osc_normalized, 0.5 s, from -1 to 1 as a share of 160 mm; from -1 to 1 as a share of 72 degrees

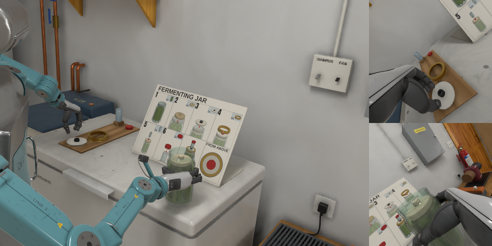R 586 98 105, 25 95 -20, 97 -25 0, 86, tips 15 -4 125, 21 97 125, 4 98 126. L 234 556 75, 0 0 -100, -69 -72 0, 30, tips 15 -24 124, 21 -69 125, 5 -70 126. Base. Camera 318 -948 667, 23 91 -35, 97 -23 7

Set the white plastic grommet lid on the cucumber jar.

[0.000, 0.000, 0.000, 0.000, 0.000, 0.000, -0.49, 0.000, 0.000, 0.000, 0.001, -0.009, -0.002, 0.007, -0.006, 0.003, 0.001, 0.002, -0.021, 0.000, 0.000, 0.000, 0.37, 0.000, 0.000, 0.000, 0.000, 0.000, 0.000, 0.000, 0.000, 0.000, 0.000, 0.000, 0.000]
